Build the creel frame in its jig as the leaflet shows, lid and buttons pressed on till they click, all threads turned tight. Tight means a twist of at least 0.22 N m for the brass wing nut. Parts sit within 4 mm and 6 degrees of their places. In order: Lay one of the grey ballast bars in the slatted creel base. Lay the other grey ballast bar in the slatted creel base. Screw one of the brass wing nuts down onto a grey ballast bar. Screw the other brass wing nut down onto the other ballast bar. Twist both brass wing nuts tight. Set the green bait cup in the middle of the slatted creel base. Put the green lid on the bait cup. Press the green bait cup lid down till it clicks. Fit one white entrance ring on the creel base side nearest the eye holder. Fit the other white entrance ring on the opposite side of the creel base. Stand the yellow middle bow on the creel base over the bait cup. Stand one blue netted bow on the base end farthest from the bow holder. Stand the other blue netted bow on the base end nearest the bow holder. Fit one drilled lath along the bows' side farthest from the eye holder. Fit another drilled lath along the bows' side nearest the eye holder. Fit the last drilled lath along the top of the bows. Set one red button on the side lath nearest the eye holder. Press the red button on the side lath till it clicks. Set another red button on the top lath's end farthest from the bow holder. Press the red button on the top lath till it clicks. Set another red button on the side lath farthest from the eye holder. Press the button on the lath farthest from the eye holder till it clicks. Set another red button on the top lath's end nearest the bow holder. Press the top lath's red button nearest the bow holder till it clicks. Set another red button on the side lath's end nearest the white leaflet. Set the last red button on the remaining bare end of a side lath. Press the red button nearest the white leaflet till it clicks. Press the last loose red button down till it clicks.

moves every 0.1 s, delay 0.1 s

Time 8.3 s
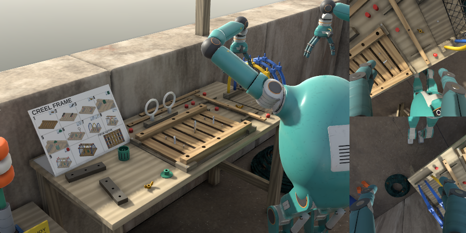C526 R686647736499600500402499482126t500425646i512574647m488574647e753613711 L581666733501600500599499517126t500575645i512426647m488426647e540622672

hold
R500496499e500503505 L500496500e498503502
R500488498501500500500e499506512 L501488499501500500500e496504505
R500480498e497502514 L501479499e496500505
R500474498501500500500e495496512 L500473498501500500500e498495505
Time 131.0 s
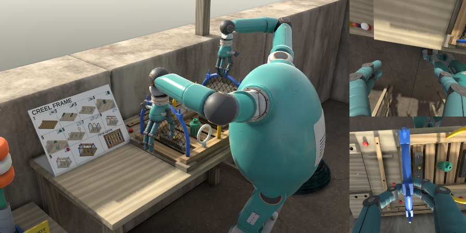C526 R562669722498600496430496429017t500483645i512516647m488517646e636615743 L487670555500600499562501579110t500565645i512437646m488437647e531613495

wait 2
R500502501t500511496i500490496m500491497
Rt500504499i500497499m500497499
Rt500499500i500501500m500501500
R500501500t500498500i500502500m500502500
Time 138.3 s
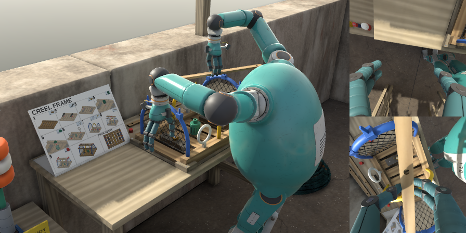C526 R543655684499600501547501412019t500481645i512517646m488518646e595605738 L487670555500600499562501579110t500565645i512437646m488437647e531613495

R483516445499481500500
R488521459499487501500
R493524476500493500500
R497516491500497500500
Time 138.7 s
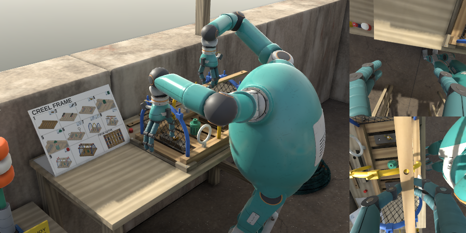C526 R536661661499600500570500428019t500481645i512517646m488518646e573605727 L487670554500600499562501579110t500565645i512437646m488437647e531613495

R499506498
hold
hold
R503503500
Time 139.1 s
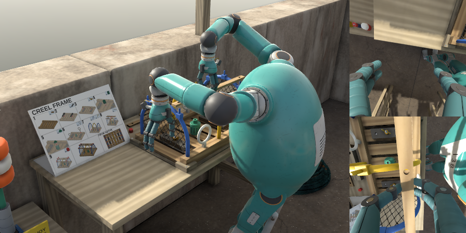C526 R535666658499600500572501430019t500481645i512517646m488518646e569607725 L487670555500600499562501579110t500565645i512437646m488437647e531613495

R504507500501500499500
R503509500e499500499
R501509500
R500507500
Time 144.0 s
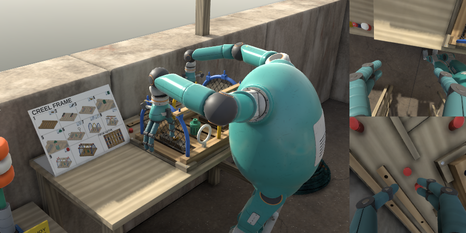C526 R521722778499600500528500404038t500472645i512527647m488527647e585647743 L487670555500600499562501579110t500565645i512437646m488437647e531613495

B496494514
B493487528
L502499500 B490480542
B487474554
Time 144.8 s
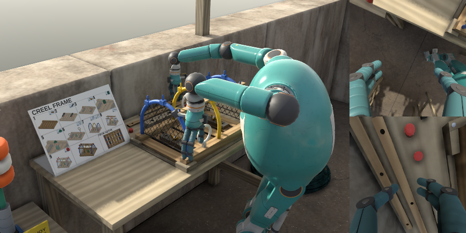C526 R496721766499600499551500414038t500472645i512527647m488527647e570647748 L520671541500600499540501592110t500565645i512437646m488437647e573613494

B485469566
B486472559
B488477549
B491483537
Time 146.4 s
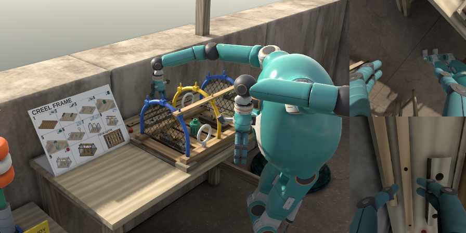C526 R475724748499600499571500430034t500474645i512526646m488525646e549648748 L555670536500600499516501599110t500565645i512437646m488437647e623613506

R498519499t500510497i500492498m500492498
R500515500t500496502i500502501m500502501
R500512500
R500510500
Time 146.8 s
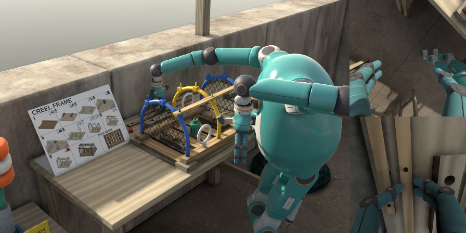C526 R474732747499600500572501430025t500479644i512521646m488521645e547653744 L555670536500600499516501599110t500565645i512437646m488437647e623613506

R500510500m500502501
R500506500
hold
Rt500499500
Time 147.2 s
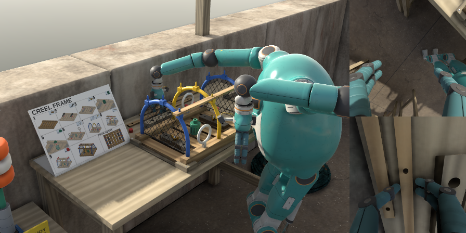C526 R474734747499600500572501430031t500476645i512523646m488523646e546655743 L555670536500600499516501599110t500565645i512437646m488437647e623613506

hold
Rt500504500i500497500m500497500
Ri500496500m500496500
hold
Rt500505500i500496500m500496500
Rt500505500i500496500m500496500
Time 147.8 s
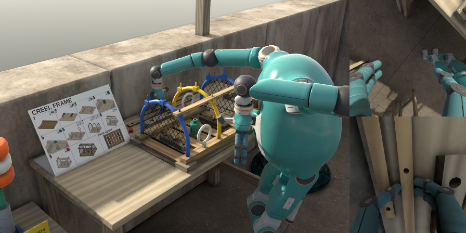C526 R474734747499600500571501430026t500477645i512520646m488520646e546655743 L555671536500600499516501599110t500565645i512437646m488437647e623613506

Rt500505500
Rt500507498i500496499m500496499
Rt500520491i500486495m500486495
Rt500532483i500477490m500477490
Rt500534480i500474488m500474488
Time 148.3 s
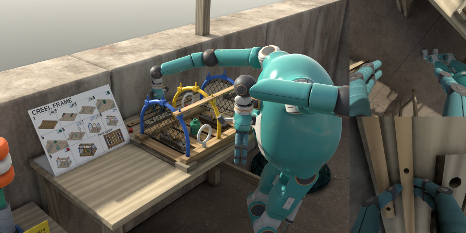C526 R474734747499600500572501430021t500480645i512518646m488518646e547655743 L555671536500600499516501599110t500565645i512437646m488437647e623613506

Ri500474488m500474488
Rt500533482
Rt500532482
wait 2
R501489499
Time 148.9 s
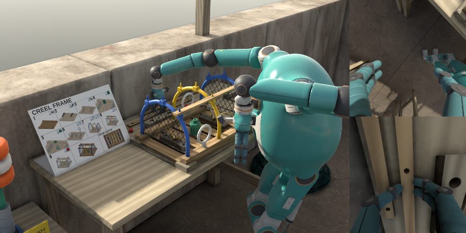C526 R474734747499600500572501430019t500482644i512518646m488518646e546655743 L555670536500600499516501599110t500565645i512437646m488437647e623613506

R502473496
R506458488
R511452477e511466518
R514451471e510465514
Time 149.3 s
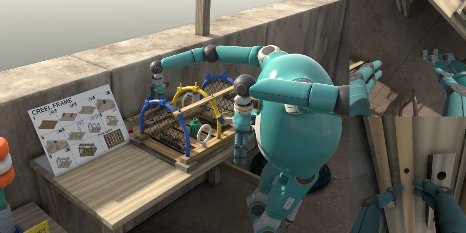C526 R475724745499600500572501430019t500482644i512518646m488518646e549649748 L555670536500600499516501599110t500565645i512437646m488437647e623613506

R515452469
R515453469
R514453469
R514453468
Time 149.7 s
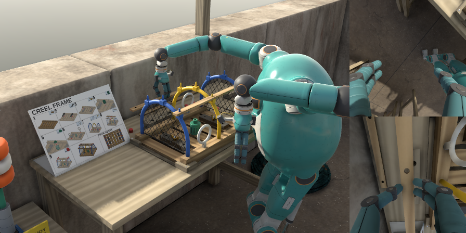C526 R482702731498600500572501430019t500482644i512518646m488518646e554635753 L555670536500600499516501599110t500565645i512437646m488437647e623613506

R514453468e502476497
R514453468e501476495
R515453468500501499500e499478493
R515454468e498480491
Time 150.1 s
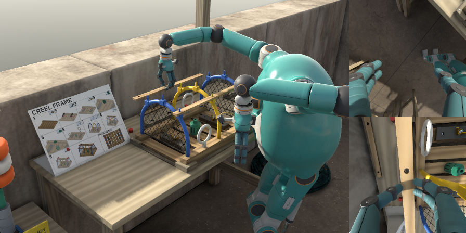C526 R488681717498600500572501430019t500482644i512518646m488518646e555625752 L555670536500600499516501599110t500565645i512437646m488437647e623613506

R515455467e498480489
R517462462e496482487
R519475459e494487486
R514498469e494497491
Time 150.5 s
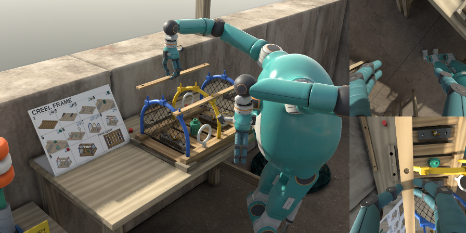C526 R495662702499600500571501430019t500482644i512518646m488518646e554616748 L555670536500600499516501599110t500565645i512437646m488437647e623613506

R507514483e497504498
R503517494
hold
hold
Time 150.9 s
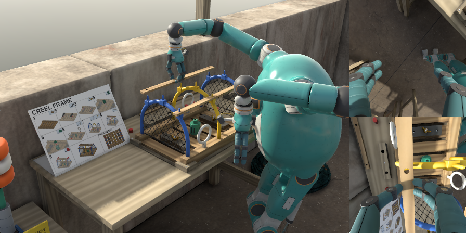C526 R500665693499600500571501430019t500482644i512518646m488518646e552616746 L555671536500600499516501599110t500565645i512437646m488437647e623613506

hold
R501504500499500498500
R501507500498499497500
R501509500
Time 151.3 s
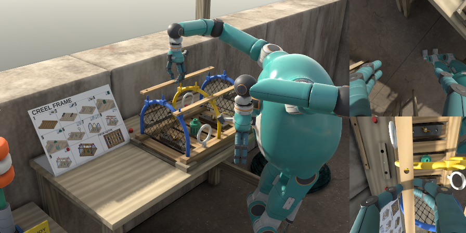C526 R500665693500600499571499430019t500482644i512518646m488518646e552617746 L555670536500600499516501599110t500565645i512437646m488437647e623613506

R501509500
R500508500t500532483i500473487m500473487
R500506500
R500507500
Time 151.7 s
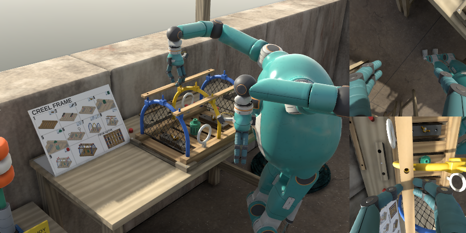C526 R500669693502600498572497430019t500482644i512518646m488518646e552619746 L555670536500600499516501599110t500565645i512437646m488437647e623613506

R500510501
R500511500
R500510500
hold
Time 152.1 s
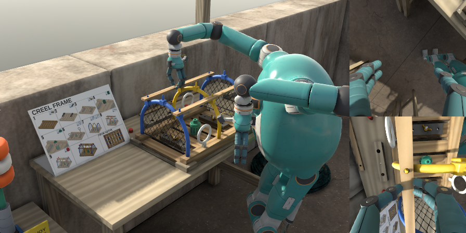C526 R500673693502600498572497430019t500482644i512518646m488518646e551620747 L555670536500600499516501599110t500565645i512437646m488437647e623613506

R500502500
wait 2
R500501500t500525488i500479491m500479491
R500502500t500509497i500493498m500493498
R500501500t500499500i500501500m500501500
Rt500498500i500502500m500502500
R500499500t500497500i500503500m500503500
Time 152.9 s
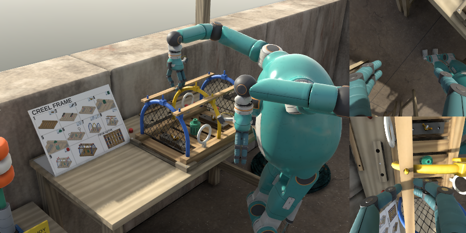C526 R500674693502600498572497430023t500479645i512519646m488519646e551621747 L555670536500600499516501599110t500565645i512437646m488437647e623613506

R500494500t500497500i500504500m500504500
R500485500t500487500i500512500m500512500
R500476503t500480501i500520501m500520501
R499468514t500474501i500526501m500526501e508486503
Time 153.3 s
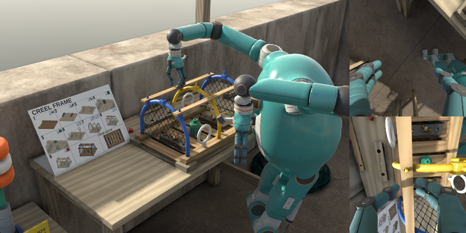C526 R500670693502600498572497430039t500471645i512527646m488527646e551620747 L555670536500600499516501599110t500565645i512437646m488437647e623613506

R499466528t500473500i500528500m500528500e513485508
R498483543t500477500i500524500m500524500e518494517
R498506554i500515499m500515499e520505524
R498523556501500500500e521512526
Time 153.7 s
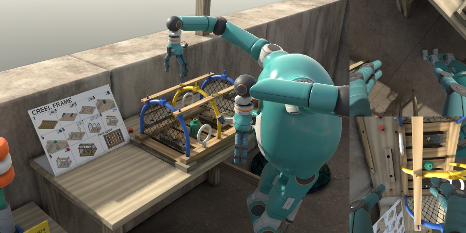C526 R500660707502600498572497430102t500440646i512559647m488559647e557615750 L555670536500600499516501599110t500565645i512437646m488437647e623612506

R498530552501500501500e520513523
R498535548e518512519
R499541544500500501500
R499544542
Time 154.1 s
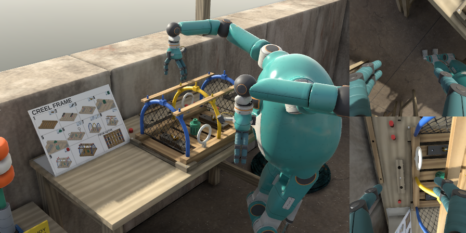C526 R499674730501600499572498430109t500437646i512563647m488563646e565620760 L555670536500600499516501599110t500565645i512437646m488437647e623613506

R498544541
R498544540
R499545540501500501500
R499545540
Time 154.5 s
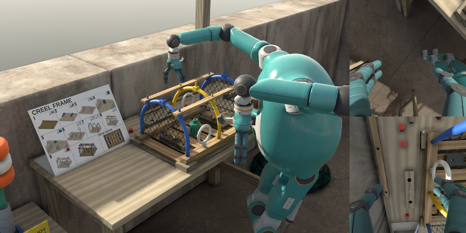C526 R498694748500600499572499430109t500436646i512563646m488563646e570628766 L555670536500600499516501599110t500565645i512437646m488437647e623613506

R499545539
R499547537e497518500
R499548533e495519498
R499542523e494518497
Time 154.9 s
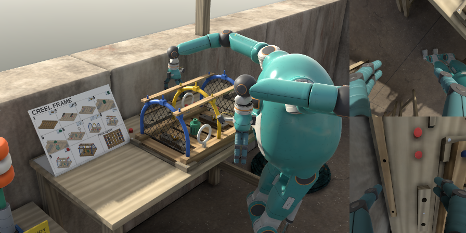C526 R497714765500600499572499430109t500436646i512563646m488563646e570636767 L555670536500600499516501599110t500565645i512437646m488437647e623613506

R500533513e495517498
R499517505e498509499
hold
hold
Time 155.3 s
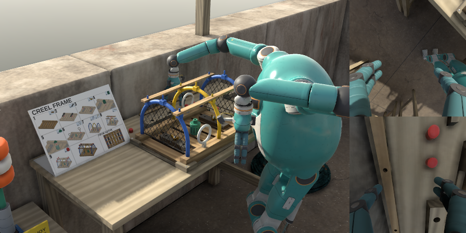C526 R497726770500600499572500430109t500436646i512563646m488563646e568643766 L555670536500600499516501599110t500565645i512437646m488437647e623613506

hold
R494503504
R490506508
R492508506
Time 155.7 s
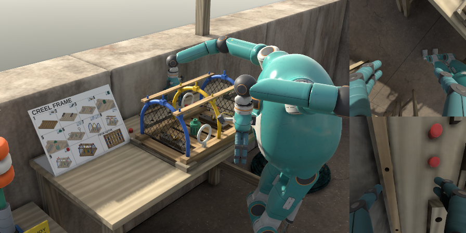C526 R495727771499600499572500430109t500436646i512563646m488563646e567644765 L555670536500600499516501599110t500565645i512437646m488437647e623613506

R497508502
R500508500500500501500
R501508500
R500508500
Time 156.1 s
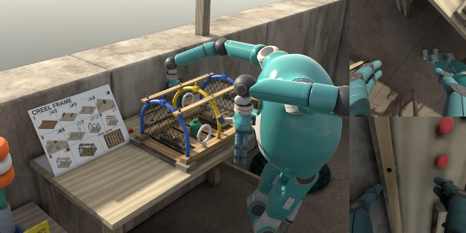C526 R494730772499600499572500430109t500436646i512563646m488563646e564647764 L555670536500600499516501599110t500565645i512437646m488437647e623613506

R500508500
R500505500
hold
hold
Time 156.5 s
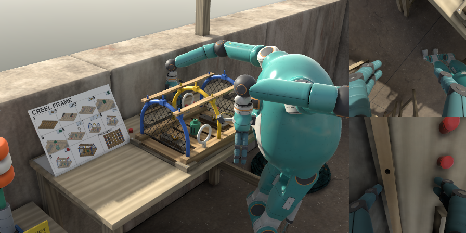C526 R494733772499600499572500430109t500436646i512563646m488563646e564648763 L555670536500600499516501599110t500565645i512437646m488437647e623613506

Rt500505500i500495500m500495500
Rt500513500i500488500m500487500
Ri500488500
Ri500488500m500488500
Rt500504499i500488500m500487500
Rt500504499i500488500m500488500
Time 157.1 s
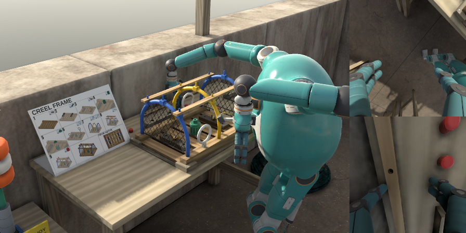C526 R494733772499600499572500430085t500448646i512550646m488550646e564648763 L555670536500600499516501599110t500565645i512437646m488437647e623613506

Rt500506500i500488500m500488500
Rt500508500i500488500m500488500
Rt500509500i500495500m500495500
Rt500496500i500495500m500495500
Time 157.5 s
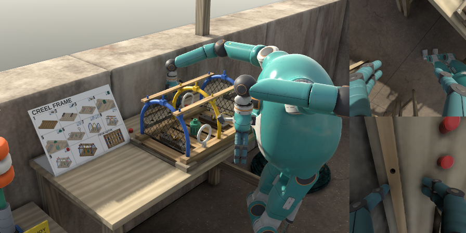C526 R494733772499600499572500430065t500454645i512536647m488535646e564648763 L555670536500600499516501599110t500565645i512437646m488437647e623613506

Rt500503500i500496500m500497500
Rt500516498i500487498m500487498
Rt500532493i500479494m500478494
Rt500504500i500498500m500498500
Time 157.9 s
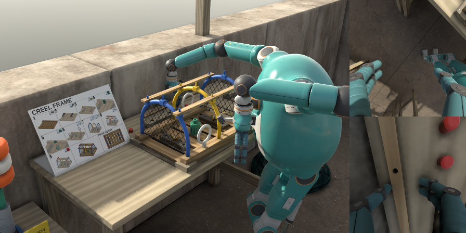C526 R494733772499600499572500430052t500460645i512529646m488529646e564648763 L555670536500600499516501599110t500565645i512437646m488437647e623613506

Rt500498502i500508502m500509502
hold
Rm500507501
hold
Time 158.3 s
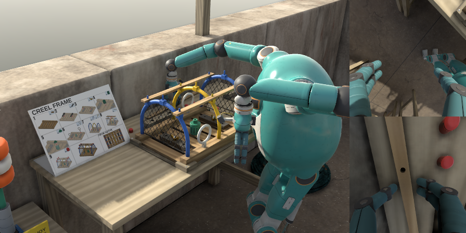C526 R494733772499600499572500430042t500469645i512527646m488528646e564648763 L555670536500600499516501599110t500565645i512437646m488437647e623613506

hold
R498503501t500505500i500495500m500495500
R497505503m500495500
R498504502t500505500
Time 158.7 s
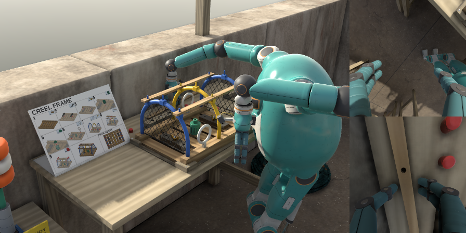C526 R494734773499600499572500430040t500471646i512527646m488528646e564649763 L555670536500600499516501599110t500565645i512437646m488437647e623613506

Rt500505500i500495500m500495500
R500503500t500505500
Rt500505500i500495500m500496500
Rt500505500i500495500m500495500
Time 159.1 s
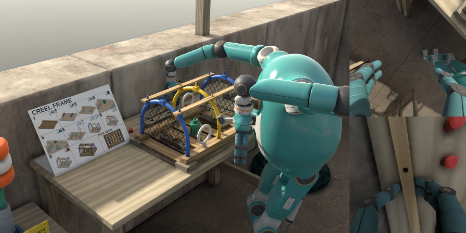C526 R493734773498600499572501430030t500476646i512523646m488523646e563650762 L555670536500600499516501599110t500565645i512437646m488437647e623613506

Rt500506500
Ri500496500m500495500
Rt500501499i500496500m500501500
Rt500501499i500496500
Rt500503499i500501500m500499500
